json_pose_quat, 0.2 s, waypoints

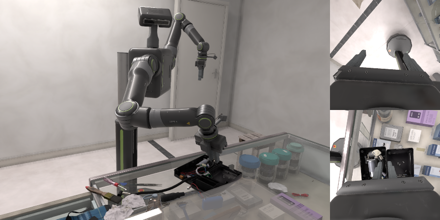R 475 -480 63, 20 37 -91, 88 -48 -1, 15. L 312 318 279, 0 0 -100, 0 -100 0, 110. Camera 490 -1335 478, -24 93 -26, 96 26 4
{"right": {"position": [0.475, -0.480, 0.063], "rotation": [0.112, -0.841, -0.495, -0.186], "gripper": 0.015}, "left": {"position": [0.312, 0.318, 0.279], "rotation": [0.001, -1.000, 0.000, 0.001], "gripper": 0.110}}

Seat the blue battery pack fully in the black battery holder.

{"right": {"position": [0.473, -0.480, 0.064], "rotation": [0.111, -0.841, -0.496, -0.186]}, "left": {"position": [0.310, 0.319, 0.279], "rotation": [0.000, -1.000, 0.000, 0.000]}}
